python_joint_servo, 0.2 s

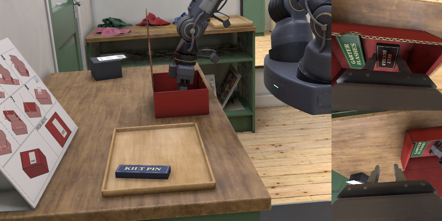R joints -14 15 -9 133 99 -19 -103, 425 -200 136, 50 0 -87, 1 100 0, 41. L joints -52 62 -43 104 34 27 -4, 467 43 20, 17 0 -99, 0 100 0, 57. Torso joints 489. Base. Camera 540 1277 407, -2 -95 -31, -100 4 -6
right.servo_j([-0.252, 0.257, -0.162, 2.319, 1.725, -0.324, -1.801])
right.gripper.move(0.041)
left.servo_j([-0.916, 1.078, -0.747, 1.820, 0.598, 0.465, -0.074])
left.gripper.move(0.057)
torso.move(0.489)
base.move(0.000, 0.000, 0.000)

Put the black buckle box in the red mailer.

left.servo_j([-0.916, 1.081, -0.746, 1.818, 0.598, 0.465, -0.073])
left.gripper.move(0.069)
